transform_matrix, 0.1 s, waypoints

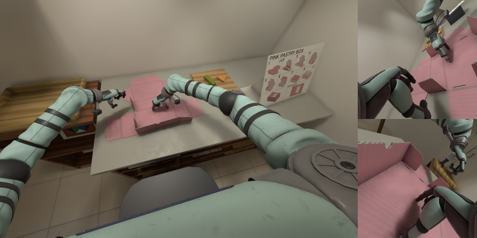R 552 -24 817, 0 1 -100, 9 100 1, 52, tips 11 -8 103, 15 76 107, 5 37 62. L 588 170 895, 16 -18 -97, -62 75 -24, 29, tips 13 -10 91, 13 -68 91, 5 -37 62. Base. Head -14 53. Camera 109 -18 1397, 51 -15 -85, -25 -97 2
right matrix: -0.996 0.092 0.002 0.552 0.092 0.996 0.008 -0.024 -0.001 0.008 -1.000 0.817; gripper: 0.052; thumb: 0.011 -0.008 0.103; index: 0.015 0.076 0.107; middle: 0.005 0.037 0.062
left matrix: -0.772 -0.615 0.161 0.588 -0.636 0.751 -0.178 0.170 -0.012 -0.240 -0.971 0.895; gripper: 0.029; thumb: 0.013 -0.010 0.091; index: 0.013 -0.068 0.091; middle: 0.005 -0.037 0.062
base: 0.000 0.000 0.000
head: -0.250 0.929

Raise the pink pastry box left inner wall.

right matrix: -0.996 0.085 0.000 0.549 0.085 0.996 0.013 -0.024 0.001 0.013 -1.000 0.796; gripper: 0.060; thumb: 0.012 -0.010 0.103; index: 0.013 0.088 0.104
left matrix: -0.862 -0.493 0.121 0.555 -0.507 0.837 -0.207 0.212 0.001 -0.239 -0.971 0.892; gripper: 0.030
head: -0.241 0.927
